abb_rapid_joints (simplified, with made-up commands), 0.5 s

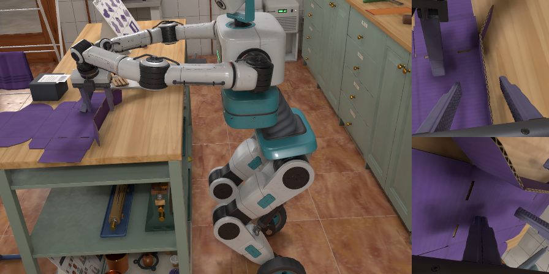R joints 81 29 -80 67 -78 53 -151, 660 -50 19, 32 62 -72, -13 78 61, 0. L joints 98 12 -93 54 -67 81 -55, 582 9 51, -2 -34 -94, -99 11 -1, 70. Torso joints 212. Base. Camera 254 1517 762, -3 -87 -50, -100 6 -4
T_ROB_R: MoveAbsJ [80.9,29.0,-79.7,67.0,-77.7,53.3,-150.9], v10, fine, tool0;
T_ROB_R: g_MoveTo 0.0;
T_ROB_L: MoveAbsJ [97.6,11.7,-93.3,54.1,-67.0,80.6,-54.8], v10, fine, tool0;
T_ROB_L: g_MoveTo 70.3;
Set_torso [212.1];
Set_base [0.0,0.0,0.0];

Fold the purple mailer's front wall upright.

T_ROB_R: MoveAbsJ [80.4,28.3,-80.1,66.2,-77.9,53.4,-151.2], v20, fine, tool0;
T_ROB_R: g_MoveTo 5.0;
T_ROB_L: MoveAbsJ [96.8,12.7,-93.5,56.1,-67.3,79.5,-54.0], v20, fine, tool0;
T_ROB_L: g_MoveTo 0.3;
Set_base [-0.1,0.0,0.0];
